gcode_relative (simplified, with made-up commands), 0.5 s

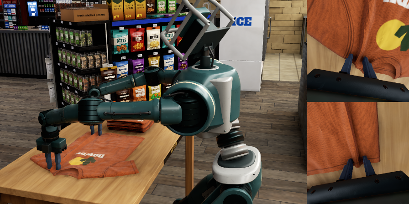R 606 -206 15, 1 1 -100, 100 0 1, 30. L 609 175 14, 1 -1 -100, -100 1 -1, 29. Base. Camera -203 1334 688, 30 -91 -29, -95 -30 -2

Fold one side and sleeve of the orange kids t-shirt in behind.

T1 G91 G1 X0.2 Y-0.4 Z-1.0 A-0.3 B0.3 C0.0 S19.0
T2 G91 G1 X-0.1 Y-0.5 Z0.0 A-0.2 B-0.1 C0.1 S18.7
